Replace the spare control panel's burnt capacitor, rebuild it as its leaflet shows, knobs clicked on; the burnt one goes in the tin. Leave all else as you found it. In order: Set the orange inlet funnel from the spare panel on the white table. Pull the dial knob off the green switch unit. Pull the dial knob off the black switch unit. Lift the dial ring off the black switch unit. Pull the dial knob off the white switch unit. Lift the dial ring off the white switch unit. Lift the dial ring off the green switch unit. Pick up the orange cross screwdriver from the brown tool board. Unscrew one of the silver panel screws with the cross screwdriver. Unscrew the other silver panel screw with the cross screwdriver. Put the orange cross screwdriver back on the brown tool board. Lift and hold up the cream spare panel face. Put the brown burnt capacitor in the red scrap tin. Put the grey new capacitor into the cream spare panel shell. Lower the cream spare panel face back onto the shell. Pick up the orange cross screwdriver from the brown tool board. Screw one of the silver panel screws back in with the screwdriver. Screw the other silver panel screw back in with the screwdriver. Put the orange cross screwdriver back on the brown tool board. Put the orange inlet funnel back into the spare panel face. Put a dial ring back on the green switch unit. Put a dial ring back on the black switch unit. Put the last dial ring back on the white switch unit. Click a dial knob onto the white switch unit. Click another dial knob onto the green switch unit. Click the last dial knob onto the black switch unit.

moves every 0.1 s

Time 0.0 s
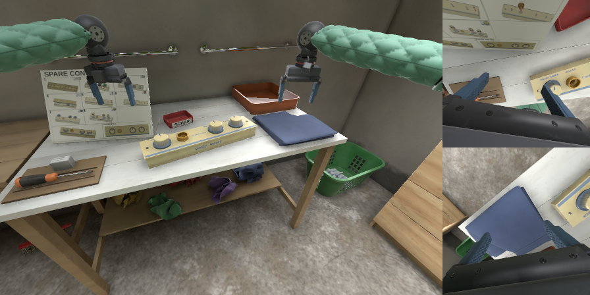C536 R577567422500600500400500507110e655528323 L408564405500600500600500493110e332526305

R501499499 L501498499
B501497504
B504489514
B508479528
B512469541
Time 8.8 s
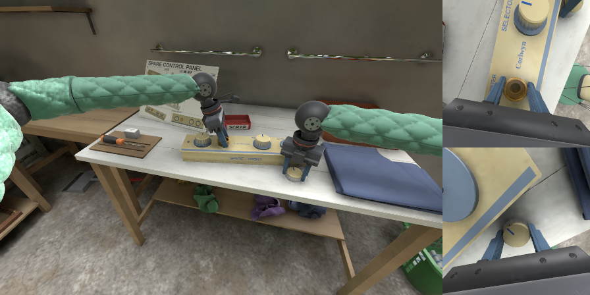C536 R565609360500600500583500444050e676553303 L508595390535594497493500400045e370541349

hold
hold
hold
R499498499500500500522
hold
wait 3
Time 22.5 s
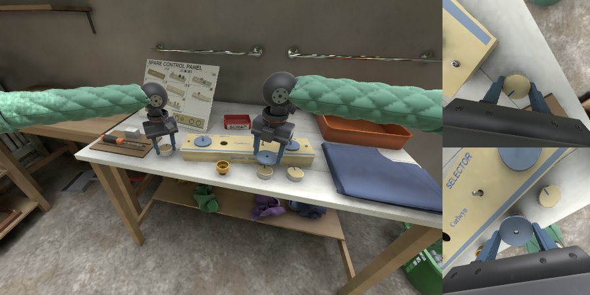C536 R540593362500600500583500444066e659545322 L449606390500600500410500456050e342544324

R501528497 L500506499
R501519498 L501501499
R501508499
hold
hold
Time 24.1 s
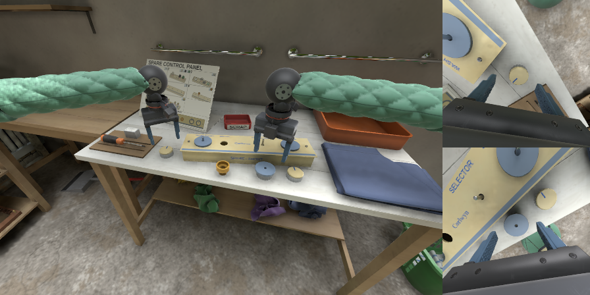C536 R543587365500600500583500444082e661542321 L452590390500600500410500456082e344537325

R537486532 L551476501e537484534
R543497537 L561489502e545491540
R541499537 L560495502e546494538
R534499529 L550499500e540497531
R525498522 L539498500e533498524
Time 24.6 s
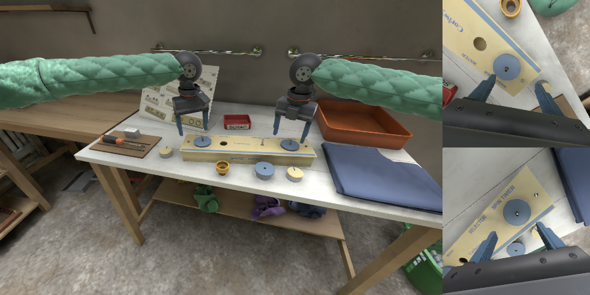C536 R563584382500600499583500444082e667543313 L480584391499600500410499456082e364531342

R513498511 L521498499
hold
R499498500
hold
hold
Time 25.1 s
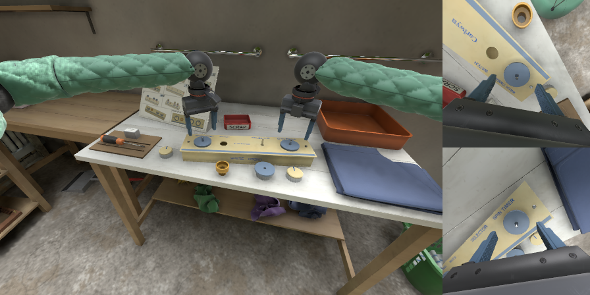C536 R567584386500600500583500444082e668543312 L486584391500600500410500456082e368530345

hold
hold
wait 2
R499512498 L498513498
R499525498 L497526498500500499500
R499528498 L498528499
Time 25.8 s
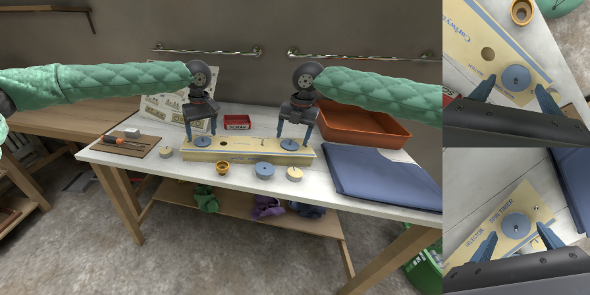C536 R566591386500600499583500444082e668546312 L485591391501600500410500456082e367534345

R499519499501500500500 L499519499e502509503
R499509498 L499509498e503506503
L499501498e504504503
R499498499
hold
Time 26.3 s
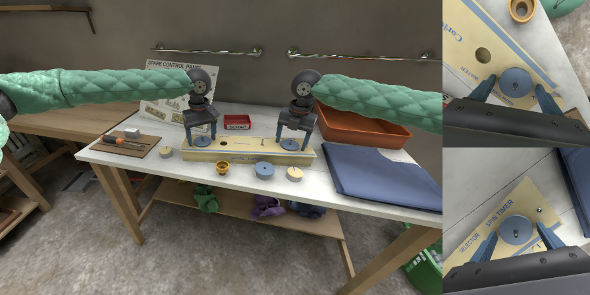C536 R566595385500600500583500444082e669548312 L485595391501600500410500456082e367535345

L500499500
hold
hold
L500498499
hold
L500499499
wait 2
R499499499500500500460 L499499499500500500460
R499499499500500500460 L499498499500500500460
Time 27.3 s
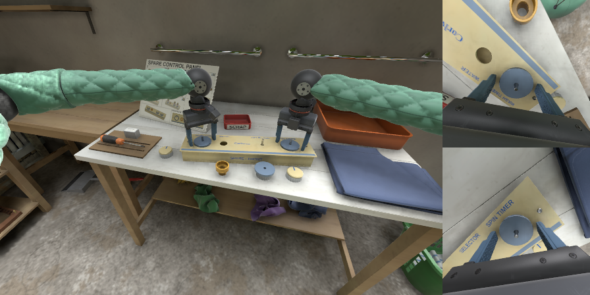C536 R566595385500600500583500444082e669548312 L485595391501600500410500456082e367535345

R500498499500500500460 L500498499500500500460
R500498499500500500460 L500499499500500500460
R500498499500500500490 L500499499500500500490
R499499499500500500490 L499499499500500500490
R499492499500500500490 L499492499500500500490
R499479499e496491504 L499480499
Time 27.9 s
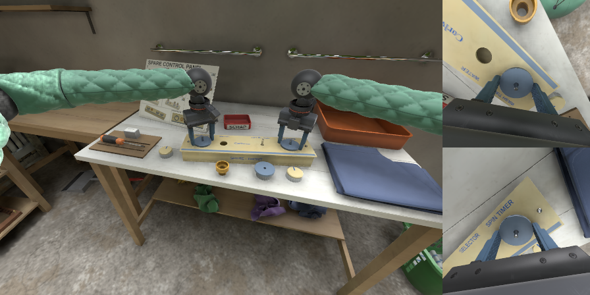C536 R566594385500600500583500444066e669548312 L485594391500600500410500456066e367535345

R499473494 L495473499
R498477484 L487476498
R497486469 L472485498
R496495454 L456495498e470505478
R496506448e513504483 L445501498e464508472
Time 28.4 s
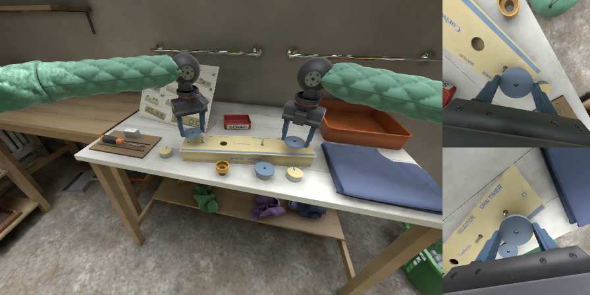C536 R565586373500600500583500444066e672544307 L474586391501600500410500456066e358533338

R496516452e511507485 L441502497e463510469
R498526466 L446508497e467513471
R499533485 L458519499e477515479
R500531497 L473528500
R500523500 L488532499
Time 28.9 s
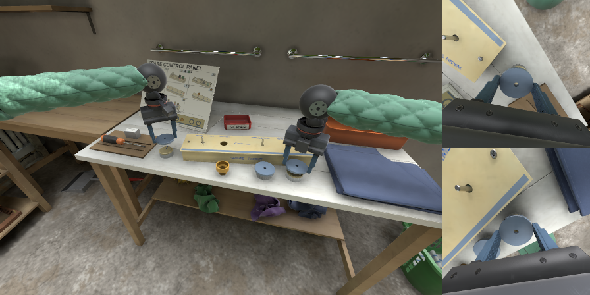C536 R565599359500600500583500444066e677550302 L449593391501600500410500456066e342539324

R500511499 L498527498
R501503498 L500519498
L500510499
hold
hold
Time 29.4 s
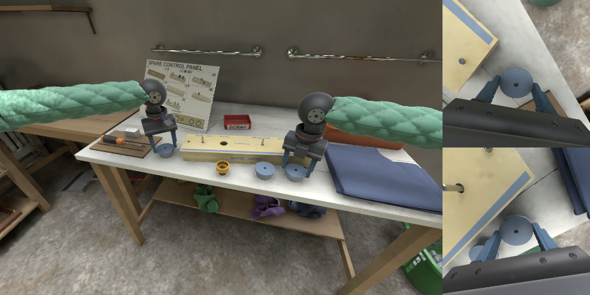C536 R565603359500600500583500444066e677551302 L449603390501600500410500456066e341543324

hold
hold
R499499499500500500516 L500500499501500500516
hold
hold
hold
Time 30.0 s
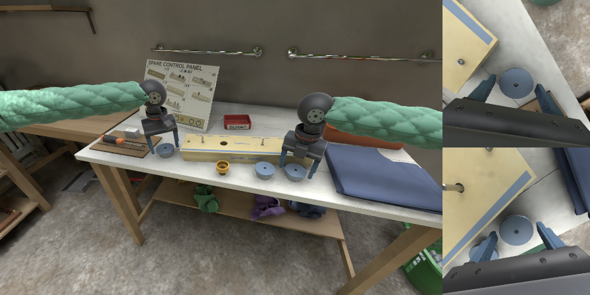C536 R565603359500600500583500444082e677551302 L449603390501600500410501456082e341543323

R501495499 L501495499
R501482499 L501481499e505491504
R500466499 L499465500
R499451500 L493451501
R497445502500501501500e493479507 L487449503500498500500
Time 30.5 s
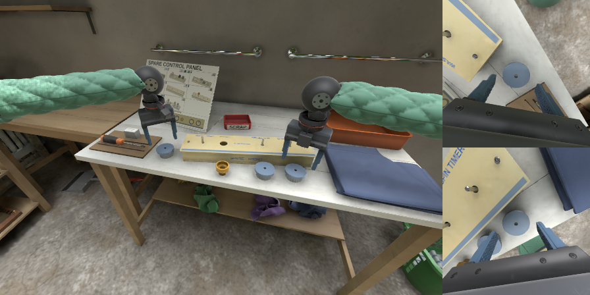C536 R564590359500600500583500444082e676546302 L447590390500600500410501456082e341538322

R492450505500507505500e495482505 L486463503500487500500
R487456509500514510500e495486504 L488481503499474500500
R482457515499521516500 L491493503499467501500
R477454520497525520500 L492495503500464501500e501495500
R474453521495527521500 L491496502501464501500e500495499
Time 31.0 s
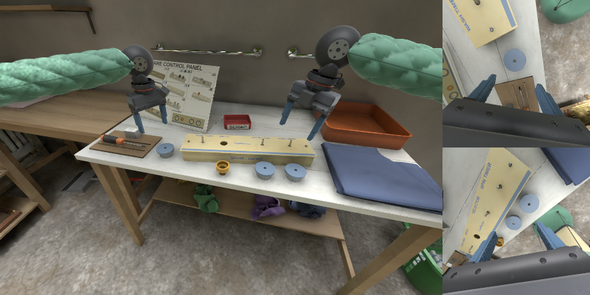C536 R557565366478598501562515423082e675539303 L441580393500600500439500421082e339534319

R473451521493527522500 L489496502501463500500e499498498
R473451521491526522500 L488497502500464500500e499498498
R473450522489526523500 L487498503500463500500
R475452521488523522500 L486498504501463501500
R478457518488520520500e491498511 L485499504501464501500
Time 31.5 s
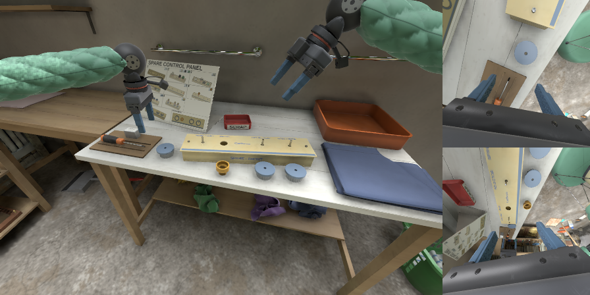C536 R542539378443582504512513401082e671536308 L435579395499600501504501400082e337533315

R482465514489515516500e492498510 L485499504501464500500
R487474510491511512500e493500509 L485498504501464500500
R493486505495506507500 L485498504501464500500
L485498504500463501500e499499499
R501498499 L486498504500463501500e499499499
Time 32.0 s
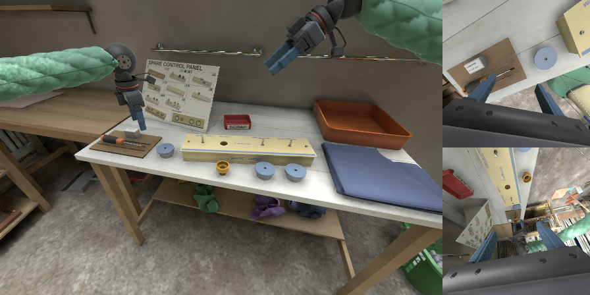C536 R536528383430571505493499400082e669534310 L426580397498600500566502425082e334533312

L486498504501464500500e499498498
L485499504502464500500
L485498504501464501500
L486498504501464500500
L486498504501464500500
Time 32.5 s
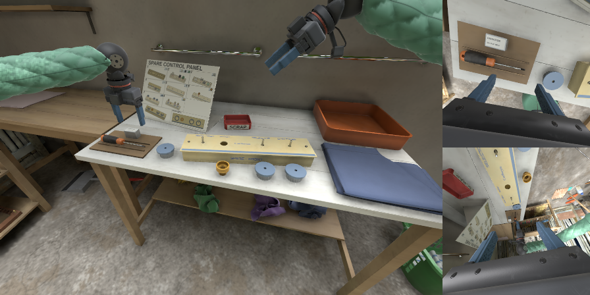C536 R536528383430571505493500400082e669534310 L418580400497600501599503484082e332533309

L485499503501463500500e500498499
L485499503502464501500
L485497504502463501500
L486498504502463500500
L487499504502464500500e501501502
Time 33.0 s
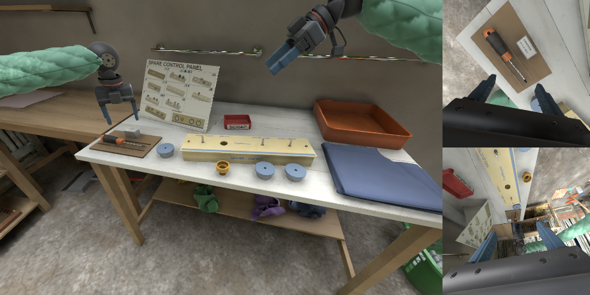C536 R536528383430571505493500400082e669534310 L410579403496600501586503551082e330533305

L488499503502464500500e501498501
L491499502502463500500e502499503
L492500502502464500500e502500503
L491503502501468500500e502502504
L488508503501474500500e501504503
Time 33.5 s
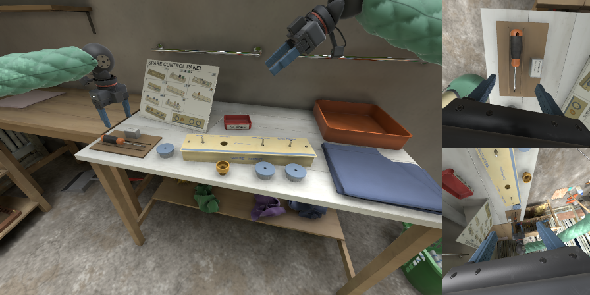C536 R536528383430571505493500400082e669535310 L404581405495600501537501593082e329533304

L489518503501485500500e500506502
L492524501501495500500
L496517500
hold
hold
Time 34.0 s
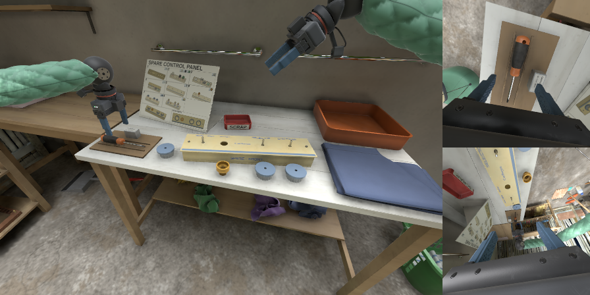C536 R536528383430571505493500400082e669535310 L400590406495600501524500597082e328536302

hold
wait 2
L501498499
hold
R502499498
hold
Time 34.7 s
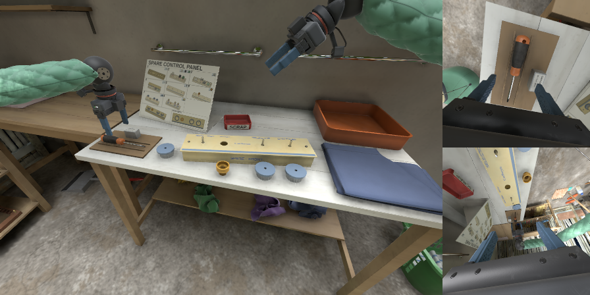C536 R536528383430571505493500400082e669535310 L400589406495600502524500597082e328536302

hold
hold
L501511497500500501462
L501524495
L501529496
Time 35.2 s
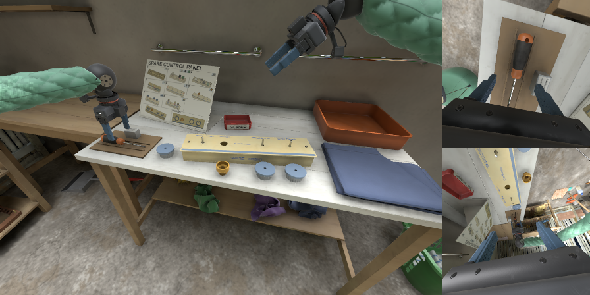C536 R536528383430571505493500400082e669535310 L400596405494600501524500597069e327538302

L501526498e502506505
L501520498
L501512499
L501506499
hold
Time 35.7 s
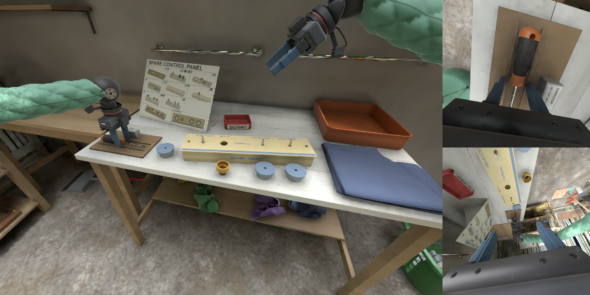C536 R536528383430571505493500400082e669535310 L400605405495600501524500597044e327540303

hold
L500498499
L500498499500501500460
L501498499500501500460
L501498499500500500460
hold
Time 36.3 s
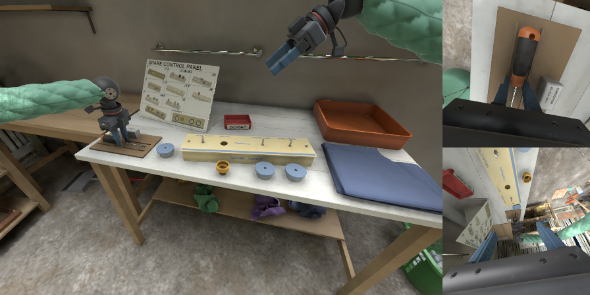C536 R536528383430571505493500400082e669535310 L400605405495600501525500597027e327540303

L500498499500500500473
hold
L501496499
L501487499
L501476499
L501464499
L502456499e505486505
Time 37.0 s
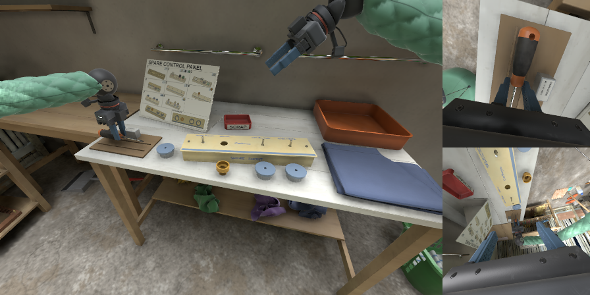C536 R536528383430571505493500400082e669535310 L400596404495600501525500597026e327538302

L505447499e507482507
L509442498500501500500e509481509
L517453496499507499500e510486512
L525467494499514497500e510490513
L530481494499523494500e509495513
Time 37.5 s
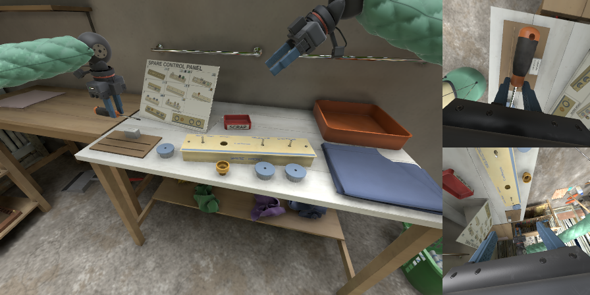C536 R536528383430571505493500400082e669535310 L407572403497600501535500594026e330530304

L534487493500532491500e508499512
L540490492501536490500e508501513
L545491491502535490500e510502516
L549491490503536490500e512503519
L548491490505535490500e512503518
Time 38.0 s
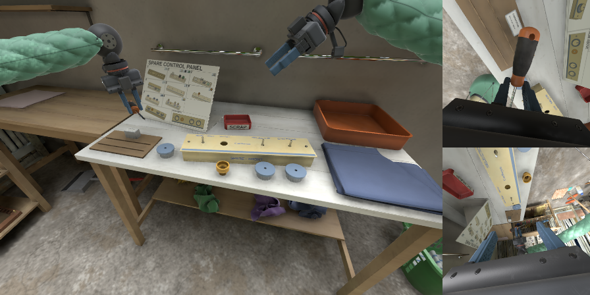C536 R536528383430571505493500400082e669535310 L429567400515599500583488555026e333530310

L548491490506535489500e512503518
L547491491507534489500e513504519
L549490491509535489500e514504520
L548492490510534489500
L548491490511533489500
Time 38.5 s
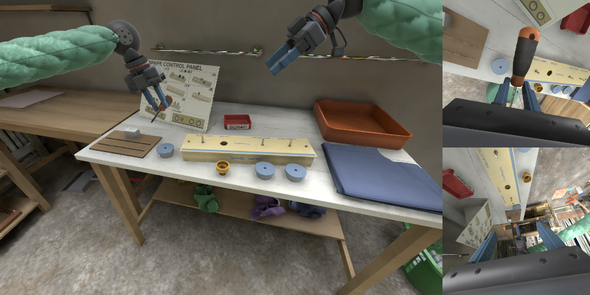C536 R536528383430571505493500400082e669535310 L454563395533594498594467491026e339531318

L548491491513533488500
L547490491514532489500e516509521
L547490490515532489500e517508521
L548490490517532488500e518512522
L547491491517530488500e518515522
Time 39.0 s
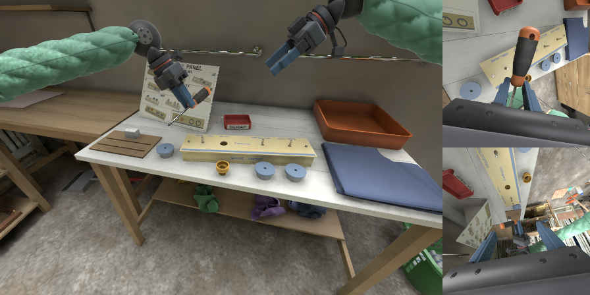C536 R536528383430571505493500400082e669535310 L480559390551586497561462431026e346536328

L547491491518529488500e521513523
L547490490520529488500
L545490490521528489500
L544491490521526489500
L537492492518521490500e521516519
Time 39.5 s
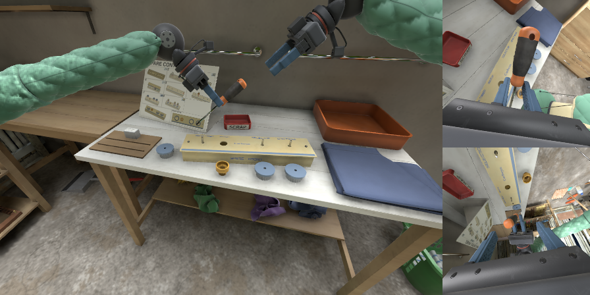C536 R536528383430571505493500400082e669535309 L505555386565575495509486401026e357543339

L528493494515516492500e518512515
L516495496508509495500e510510509
L505497498503503498500e506506505
Le502503502
hold
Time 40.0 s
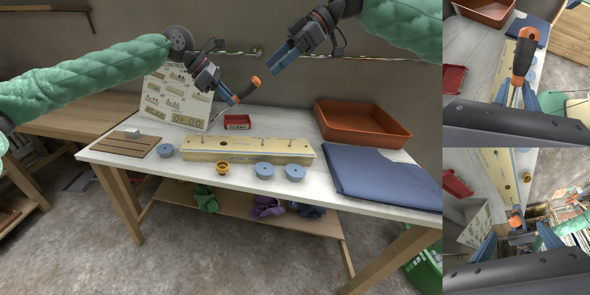C536 R536528383430571505493500400082e669535309 L513553385570571495493500400026e361546342

R498500499500500500468
R491508500
R482517501501500500500
R474525502
R469529502
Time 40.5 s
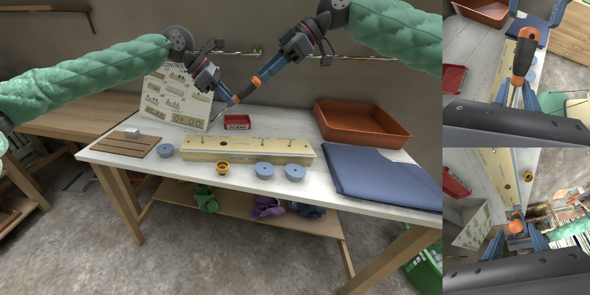C536 R530535384429571505493500400050e666537313 L513553385570571495493500400026e361546342

R469529501e485510519
R472526501e486509517
R478519500e488507514
R484514499e491508511
R490509499e493505508
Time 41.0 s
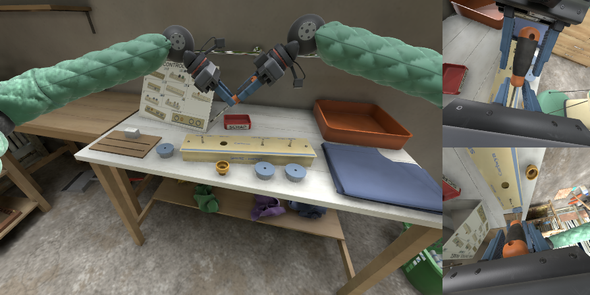C536 R516548384429571505493500400050e661540320 L513553384570571495493500400026e361545342

R492507499
R495503500
hold
hold
hold
R500499498500500500460
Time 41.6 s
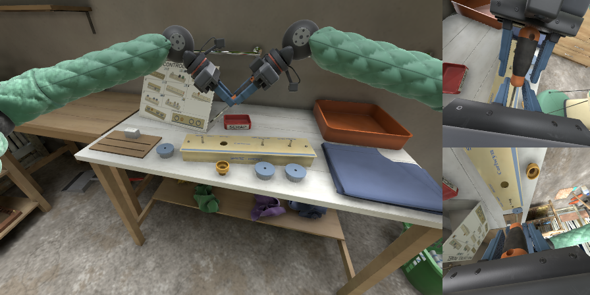C536 R514550385429571505493501400050e660540321 L513553385570571495493500400026e361545342

R500499499500500500460
R499499499500500500460
R499499499500500500466
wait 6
L501498499500500499518
hold
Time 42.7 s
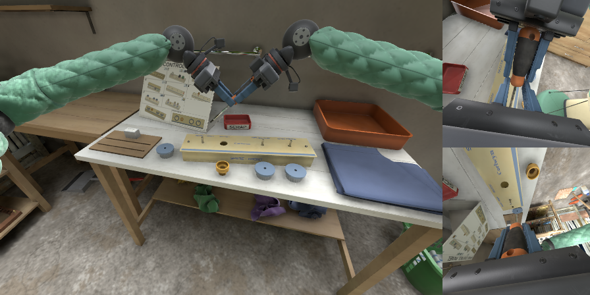C536 R514550385430571505493501400033e660540321 L513553385570571495493500400026e361546342

hold
hold
hold
hold
L493492499
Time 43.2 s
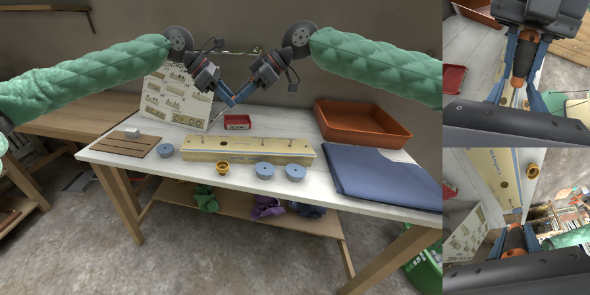C536 R514550384430571505493500400033e659540321 L513553384571571495493500400044e361546342

L482481500
L468473501
L456471502e478496481
R497499499497503499500 L445477503e471499474
R493500500491509497500 L442489503e471508473
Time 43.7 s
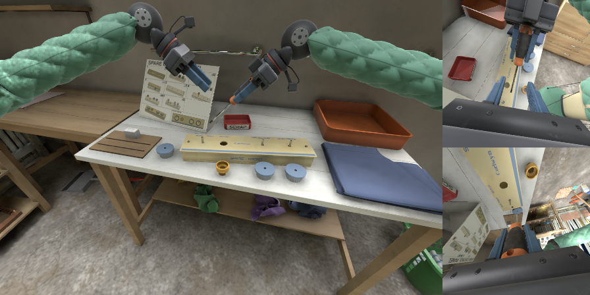C536 R513550385430572505490497401033e659540321 L491541386571571496493500400044e350543332

R488500502484516495500 L440499504e471511471
R484500503480523494500 L438502504e471512469
R480501502477528492500 L438501504e473511469
R479500502474534490500 L438501503e476508469
R478501503474537490500e464463517 L440501503e479507471
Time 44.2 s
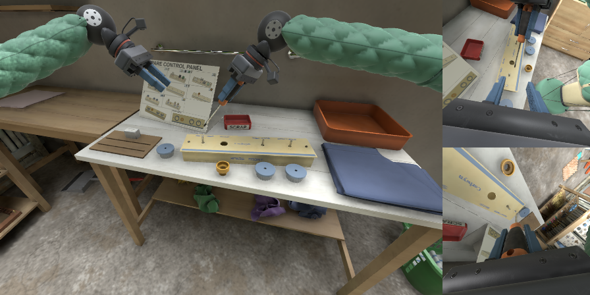C536 R504551386444583504442465427033e649524328 L458542388571570495493500400044e333547313

R476501504473541489500e459460517 L439500504e480508473
R476499504475543489500e456457516 L444500504e485505476
R476502503478544488500e453459513 L451501502e487505480
R477500503480545488500e450459511 L467500501
R477499503482546489500e448461509 L487499500
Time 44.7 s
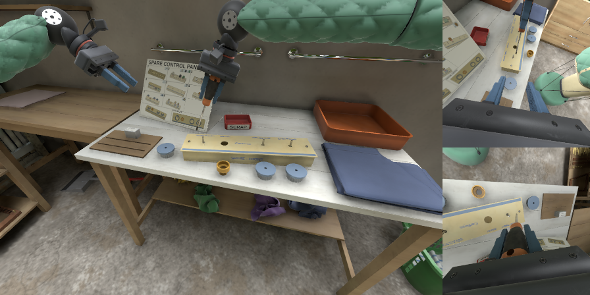C536 R491553389467594502406467510033e627500334 L433543390571570495493500400044e325550299

R477499504485547489500e445461507
R477500504487547488500e441463505
R477500503490547488500e439466503
R477499503493545488500e439470501
R482499502495540490500e446476499
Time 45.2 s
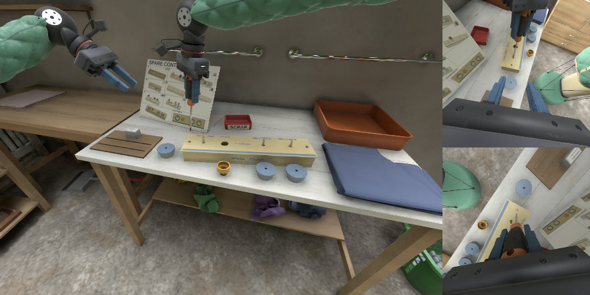C536 R478554391491600501445494583033e598479333 L433544390571570495493500400044e325550298

R489500501497534492500e456483498
R493502500498526493500 L502498499
R492507501499517495500
R492514501500510498500
R495521500
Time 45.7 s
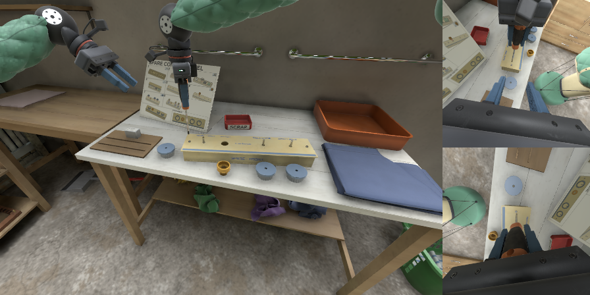C536 R473559393500600500479500598033e582473332 L433543390571571495493500400044e325550299

R499519499
R501509498
R501500498
hold
hold
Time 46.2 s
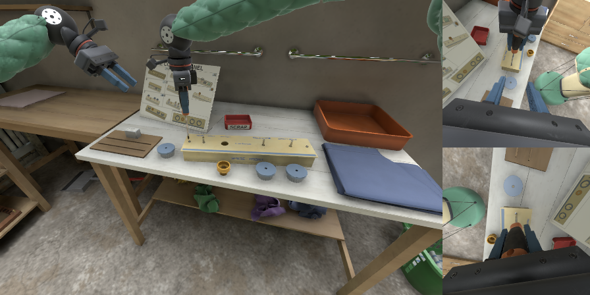C536 R473563392500600500478500598033e582475334 L433543390571571495493500400044e325550299

hold
R502502499e492504504
R503504499500500499500e492505505
R502505498e493507507
R501505498500496500500e496510508
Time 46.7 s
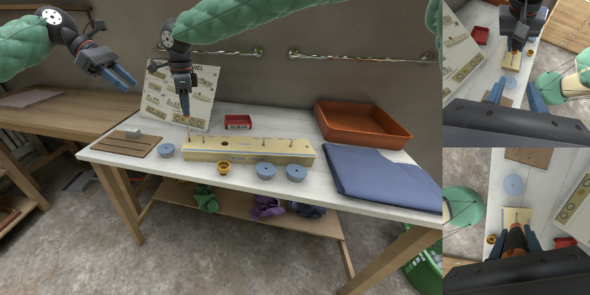C536 R473566392501600500478500597033e581475334 L433544390571571495493500400044e325550299

R501503499500477500500e502519513
R502502500500457500500e507528518
R502502501499448501500
R501502501499445501500e508533520
R501502501500444500500
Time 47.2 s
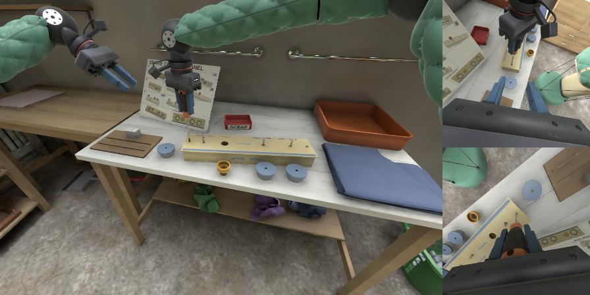C536 R473566393500600500413501550033e586485340 L433543391571571495493500400044e325550299

R500502500500446500500e503530517
R500502500500444500500
R501501500500445501500e503528514
R501501499500445501500
R500501499500444500500e500527513
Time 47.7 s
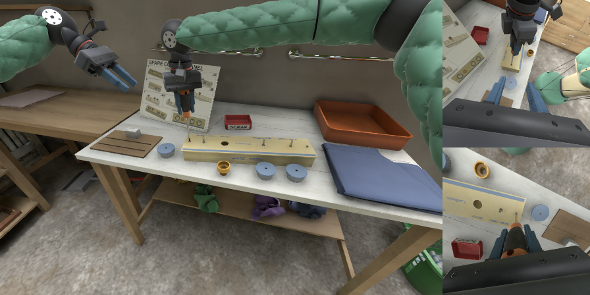C536 R473566393500600500412500452033e591497346 L433543390571571495493500400044e325550299

R500501499500444500500
R500501499500444500500e498526512
R500501499500445500500
R500501499500444500500e496523510
R500501498500445500500
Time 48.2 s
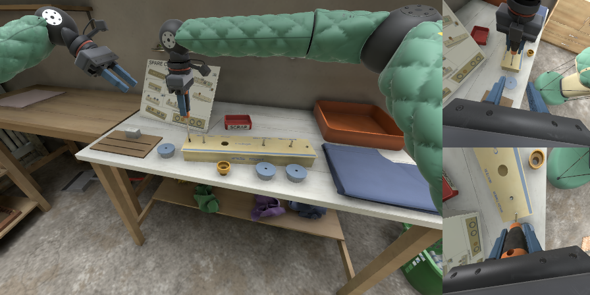C536 R472566393501600500497500400033e592508350 L433544390571571495493500400044e325550299

R501501498500445500500e497522508
R501501498500446501500
R501501498500445501500e497521508
R501501498500444500500
R501501498500444500500e496520507
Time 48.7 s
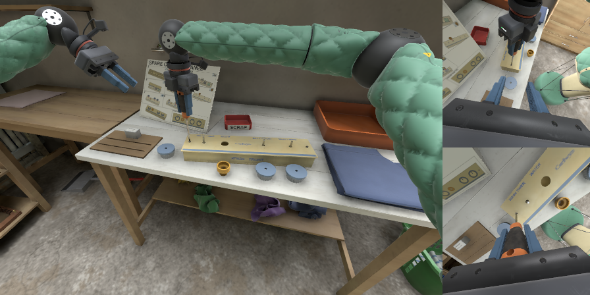C536 R472566392501600500583499445033e592517353 L433544390571571495493500400044e325550299

R501501498500445501500
R501501498500445501500e497519506
R502501499500444501500
R502501499500448501500e497517505
R501501499500467501500
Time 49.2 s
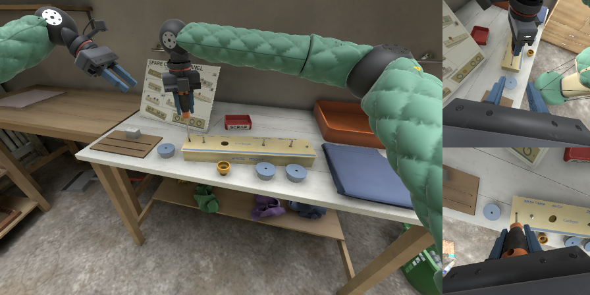C536 R473566392501600500593499537033e593523355 L433544390571571495493500400044e325550299

hold
R500501499500498501500
hold
hold
R501497499500507501500
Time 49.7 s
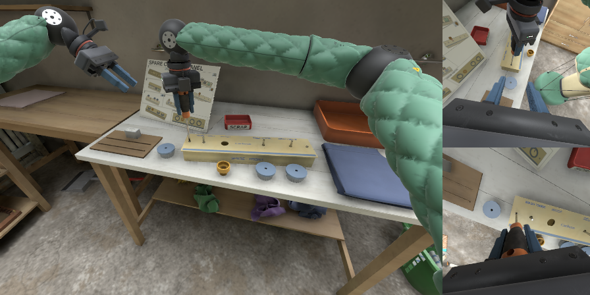C536 R473566392501600500592499540033e593524355 L433543390571571495493500400044e325550299

R501494500500517501500
R501493500500533501500e496493499
R501495499501547500500e495489498
R501497499501555500500e495489498
R500498499500556500500
